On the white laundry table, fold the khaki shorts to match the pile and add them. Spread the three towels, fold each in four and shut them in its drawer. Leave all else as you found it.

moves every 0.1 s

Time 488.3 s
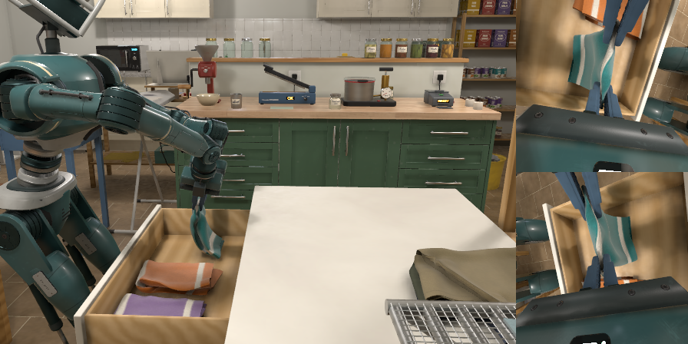C516 R456621573482589541598521498007e428539495 L456622593480593469402479503009e426578673

hold
R499502499
hold
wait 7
R503499498499500496500 L505498502500499494500
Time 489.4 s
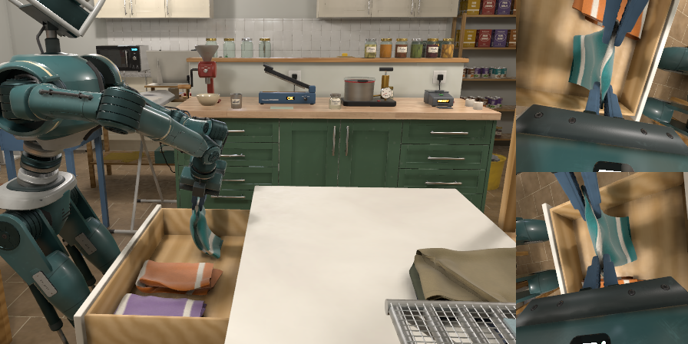C516 R456622573482589541598520498007e428539495 L456623593479593469402479503009e426578673

R507496497499500492500 L508495501500499488500
R508496497499500491500 L509494501500500486500
R508497497499500492500 L509495501500500486500
R508497498499500491500 L509496501500499486500
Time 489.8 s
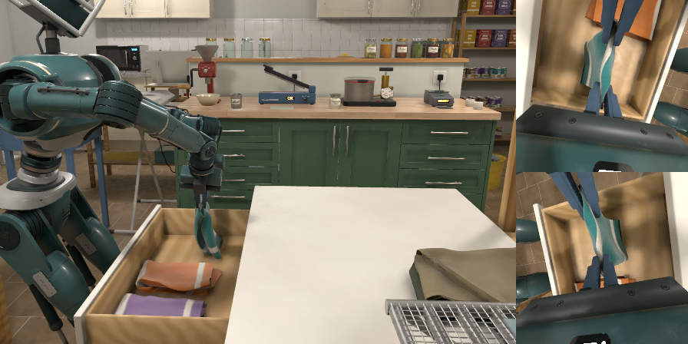C516 R459619572493591541600508498007e427535493 L459620592497595469400498503009e426577676

R507498498499499491500 L509496501500499486500
R507498497499499492500 L508497501500500487500
R506499497499500493500e499489500 L507498501500500487500
R507499498499500493500 L507498501500499487500
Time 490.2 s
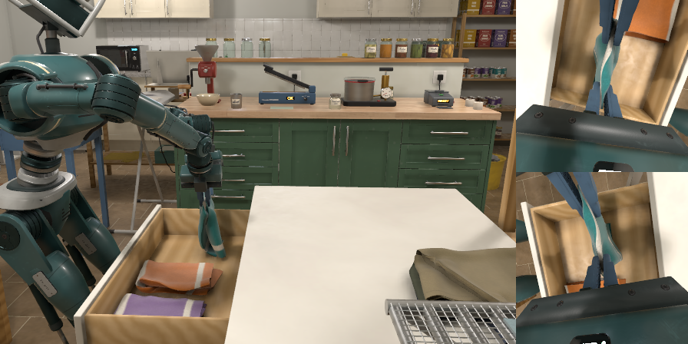C516 R462618572504591541600496498007e427532493 L462619592515594469401517503009e424577678

R506500498499500493500 L506498501500499488500
R506500497499500493500 L506498501500500488500
R505500497499500493500e498498497 L506499501499500487500
R505500498499500492500e498502496 L506499501499499488500
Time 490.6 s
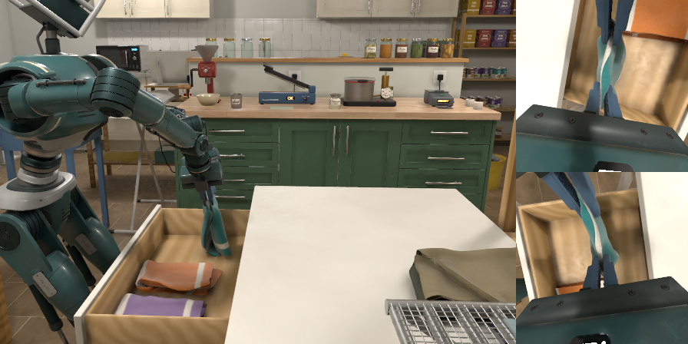C516 R465617572514590541599486498007e426530493 L465618592531589468406534502009e423578680

R505501498499500493500e498501496 L505498501500499489500
R503501498500500496500e499501498 L503499501500500492500
Re499501498
hold
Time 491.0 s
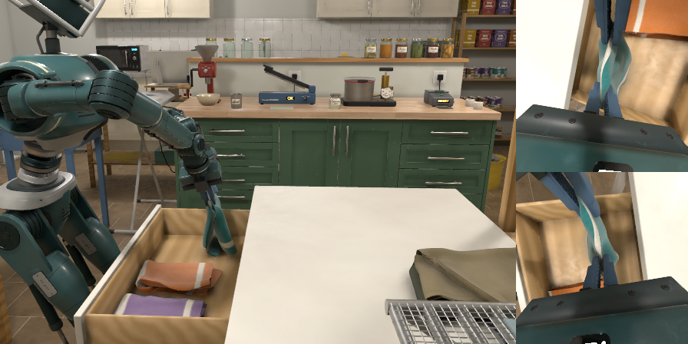C516 R466617571520589541598479498007e426530492 L466617592540586468410543502009e422579681

hold
hold
hold
hold
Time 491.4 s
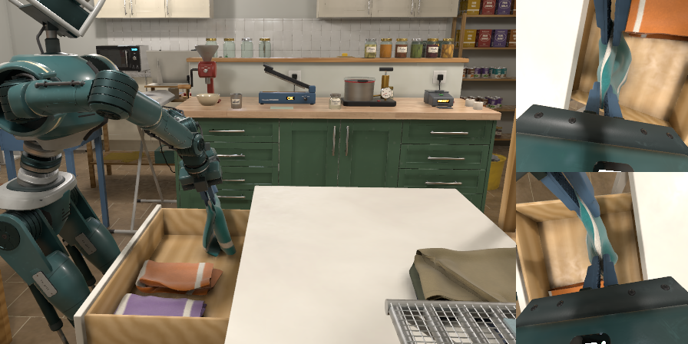C516 R466617571520589541598479498007e426530491 L466617592540586468410543502009e422579681

hold
hold
hold
hold
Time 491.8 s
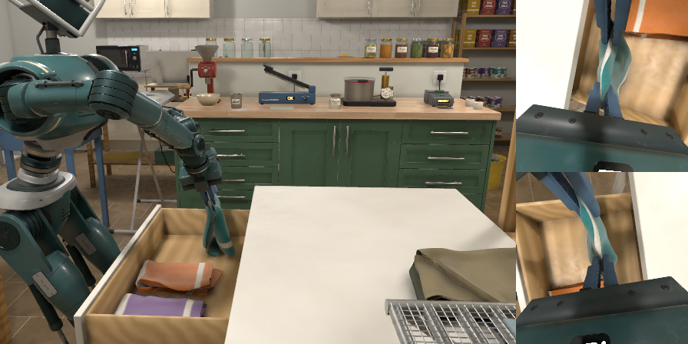C516 R466617571520589541598479498007e426530491 L466617592540586468410543502009e422579681

hold
hold
hold
R500504499 L500503502
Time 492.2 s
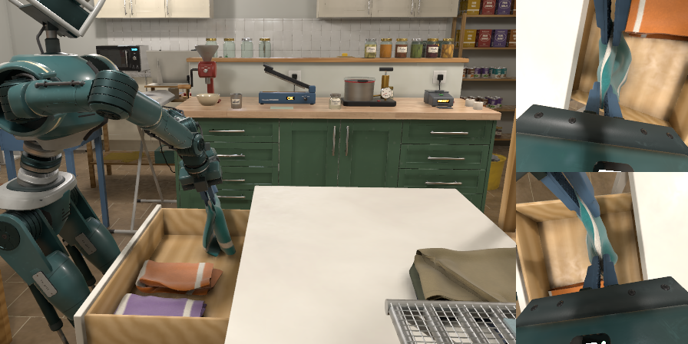C516 R466617571520589541598479498007e426530491 L466617592540586468410543502009e422579681

R500506499 L500506502
R499507499 L500507502
R499507499 L500507502
R500506500 L500506503
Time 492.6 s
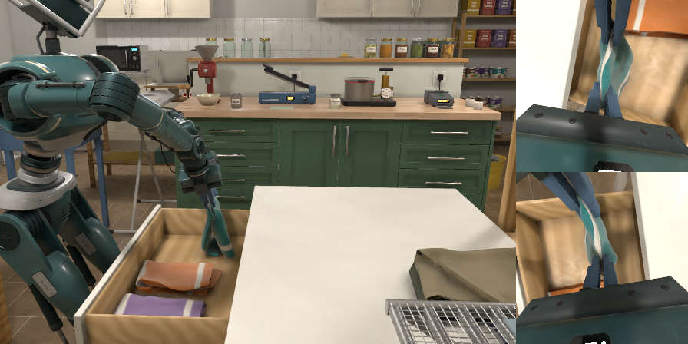C516 R466620572520589541598479498007e426532492 L466620592541586468410543502009e421580681

R500506500 L500506503
R497505500 L498505503
R495505500 L495504503
R492504501 L492503504
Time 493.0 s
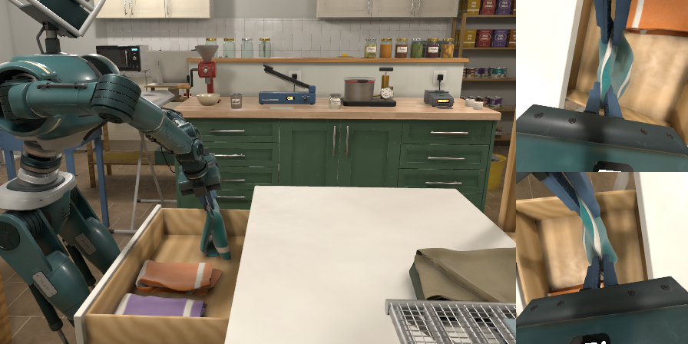C516 R465621572520589541598479498007e427533493 L465622593540586468410543502009e420580682

R489504501e499505498 L489503504
R487503501e497510494 L487503504
R486503501e497508494 L486503504
R486504501 L487503503
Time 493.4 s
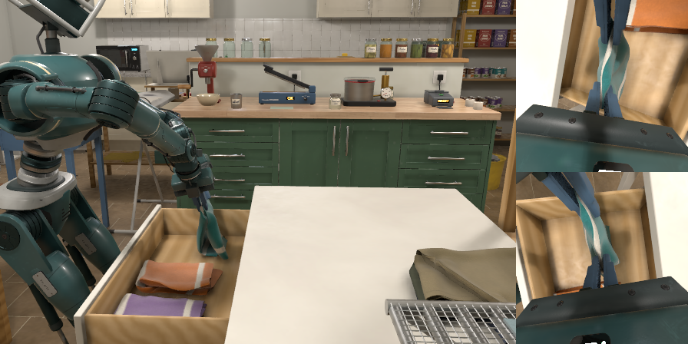C516 R459622573520589541598479498007e426535491 L460623594541586468410543502009e417581684

R487504500 L487503503
R488504500 L488504502500500500500
R489505499 L489505502500500501500
R490506499 L489505502500500502500e498499503
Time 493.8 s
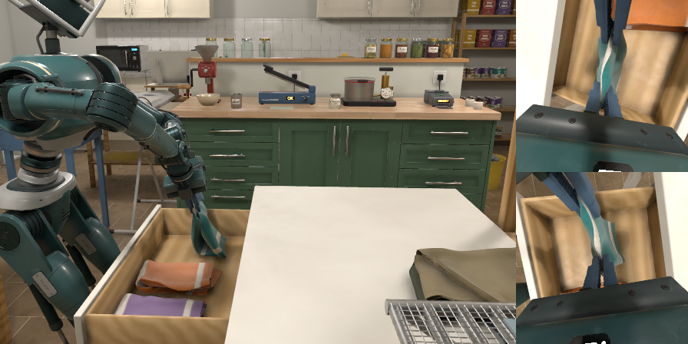C516 R454624574520589541598479498007e425537490 L455625594540586468410543502009e415583685

R489506500499500501500 L489505502501499502500
R489506499 L490505502501499502500
R490506499 L489506502500500502500
R490507499 L489506502500500502500
